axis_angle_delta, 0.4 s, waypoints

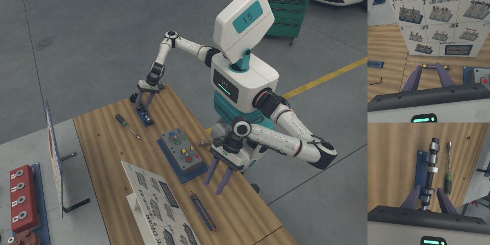R 514 -307 53, 53 -1 -85, 85 -1 53, 56. L 485 399 192, 54 19 -82, 21 -97 -10, 50. Base. Camera 760 743 1025, -30 -61 -73, -87 49 -5

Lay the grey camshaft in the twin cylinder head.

right position: 0.0 0.0 0.0; rotation: 0.23 -0.15 -0.96 0.6; gripper: 1.6
base: 0.0 0.0 0.0
